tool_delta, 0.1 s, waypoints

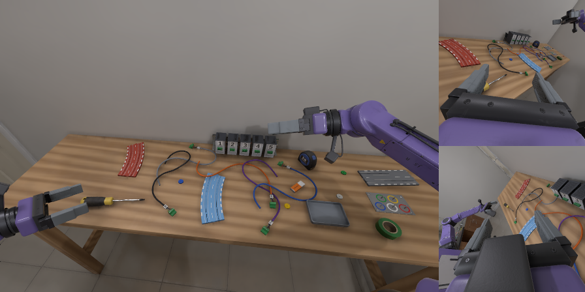R 155 321 429, -93 30 22, 36 59 72, 94. L -398 473 303, 76 22 61, 64 -19 -74, 94. Base. Camera 1414, 0 67 74, 100 0 0

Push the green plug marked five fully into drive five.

R466549494470453470500 B501500500
